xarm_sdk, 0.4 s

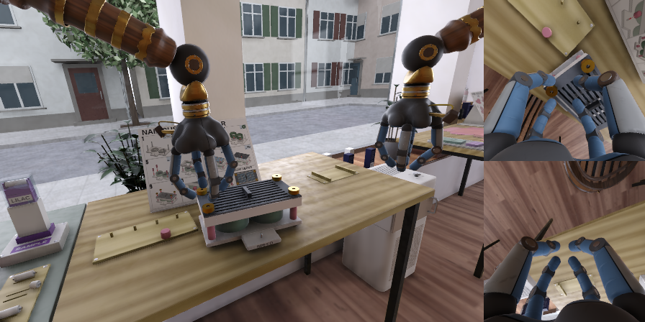R 313 -477 146, 0 0 -100, 94 33 0, 30, tips 0 -25 178, 25 0 179, 0 25 178, -25 0 179. L 508 40 142, 3 -3 -100, 100 -9 3, 57, tips 0 38 179, 38 1 179, 0 -39 179, -38 0 179. Base. Camera 8 219 378, 83 -47 -31, -51 -86 -6
right.set_servo_cartesian([313.2, -476.5, 146.2, 180.0, 0.0, 109.5])
right.set_gripper_position(132)
right.move_thumb(0.0, -25.2, 178.5)
right.move_index(25.0, 0.3, 178.8)
right.move_middle(0.3, 24.7, 178.4)
right.move_ring(-25.0, -0.4, 178.6)
left.set_servo_cartesian([508.4, 40.2, 142.3, 178.2, 1.8, 84.7])
left.set_gripper_position(248)
left.move_thumb(0.0, 38.2, 178.8)
left.move_index(38.4, 0.5, 178.9)
left.move_middle(0.4, -38.5, 179.1)
left.move_ring(-38.0, -0.1, 178.8)
base.move(0.0, 0.0, 0.0)

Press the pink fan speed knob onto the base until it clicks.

right.set_servo_cartesian([313.5, -476.7, 147.1, 180.0, 0.0, 109.5])
right.set_gripper_position(134)
right.move_thumb(0.0, -25.3, 178.5)
right.move_index(25.4, 0.2, 179.0)
right.move_middle(0.8, 24.4, 178.4)
right.move_ring(-25.3, -0.3, 178.8)
left.set_servo_cartesian([542.4, 129.7, 118.1, 177.7, 2.2, 92.2])
left.set_gripper_position(247)
left.move_index(38.8, 0.3, 178.7)
left.move_middle(0.2, -38.8, 179.0)
left.move_ring(-37.9, -0.1, 178.8)
